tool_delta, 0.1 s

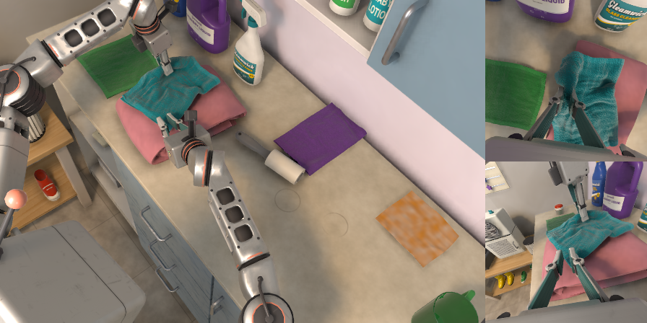R -121 945 697, -45 43 78, 87 0 50, 15. L -142 950 894, 17 97 15, 65 0 -76, 11. Camera 1050, 7 85 52, 100 -8 0

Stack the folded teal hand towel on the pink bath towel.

R500500500 L500495500500500500498
